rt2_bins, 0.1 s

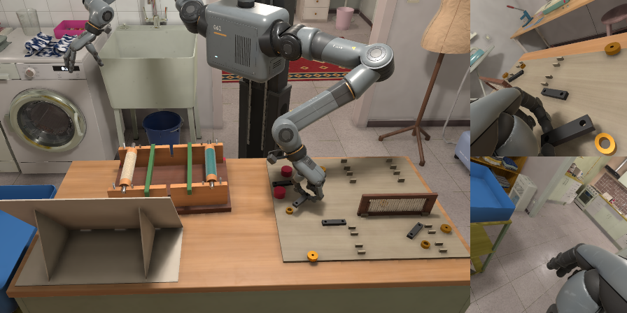R 424 -510 224, 0 -1 -100, 91 -42 0, 96, tips 17 -13 122, 29 106 123, 6 107 125, -18 107 121. L 371 483 39, 0 0 -100, 11 -99 0, 3, tips 16 -31 107, 25 -58 109, 6 -44 65, -13 -41 58. Base. Camera 1203 823 839, -64 -48 -60, -60 80 1

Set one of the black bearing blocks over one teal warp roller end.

0 128 128 128 128 128 128 0 128 128 128 128 128 128 128 128 128 128 128 128 138 115 139 128 128 117 255 128 128 128 128 128 128 128 128 128 128 128 128 128 128 128
